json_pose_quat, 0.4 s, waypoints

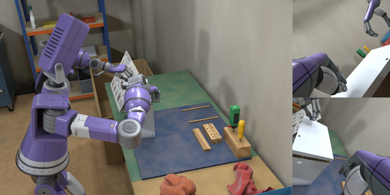R 474 48 1134, 11 5 -99, 61 79 11, 55, tips 15 9 125, 21 79 126, 4 81 125, -13 83 122. L 413 349 1134, 57 -11 -81, -72 40 -56, 0, tips 15 -42 125, 21 -54 126, 4 -51 126, -12 -51 121. Base. Camera 210 -1397 1999, 14 86 -49, 98 -20 -6
{"right": {"position": [0.474, 0.048, 1.134], "rotation": [0.045, 0.323, 0.944, 0.042], "gripper": 0.055, "thumb": [0.015, 0.009, 0.125], "index": [0.021, 0.079, 0.126], "middle": [0.004, 0.081, 0.125], "ring": [-0.013, 0.083, 0.122]}, "left": {"position": [0.413, 0.349, 1.134], "rotation": [0.224, -0.505, 0.807, -0.207], "gripper": 0.000, "thumb": [0.015, -0.042, 0.125], "index": [0.021, -0.054, 0.126], "middle": [0.004, -0.051, 0.126], "ring": [-0.012, -0.051, 0.121]}, "base": [0.000, 0.000, 0.000]}

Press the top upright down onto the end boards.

{"right": {"position": [0.462, 0.128, 1.133], "rotation": [-0.003, 0.243, 0.968, -0.068], "gripper": 0.042, "thumb": [0.015, 0.014, 0.125], "index": [0.021, 0.069, 0.126], "middle": [0.004, 0.073, 0.125], "ring": [-0.013, 0.075, 0.122]}, "left": {"position": [0.435, 0.365, 1.134], "rotation": [0.127, -0.480, 0.863, -0.097], "thumb": [0.019, -0.074, 0.109], "index": [0.020, -0.037, 0.118], "middle": [0.005, -0.041, 0.120], "ring": [-0.012, -0.050, 0.121]}}
